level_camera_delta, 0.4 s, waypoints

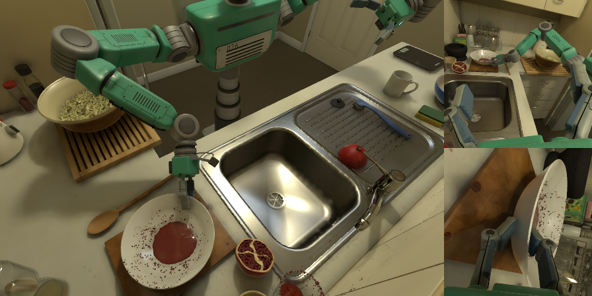R -89 587 272, 7 54 -84, -30 -79 -54, 6. L 402 262 672, -91 7 -40, -40 -39 83, 116. Base. Camera 808, 1 78 63, 100 -1 0

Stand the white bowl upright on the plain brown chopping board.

R500501500498500501494 L500500500500500500500 B500500500
